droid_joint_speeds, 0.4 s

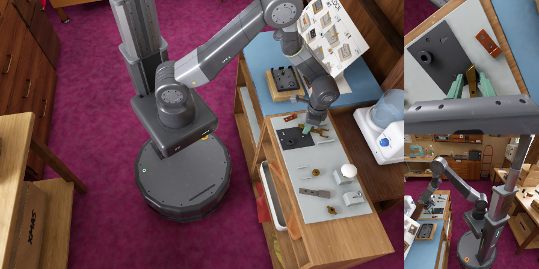R joints -60 55 84 0 43 20, 374 413 25, -1 -3 -100, -64 76 -2, 34. Torso joints 402. Base. Camera 714 -268 1044, -46 26 -85, 55 84 -4

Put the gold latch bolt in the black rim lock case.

[0.00, 0.00, 0.00, 0.00, 0.00, 0.00, 1.00, 0.000, 0.000, 0.000, 0.000]
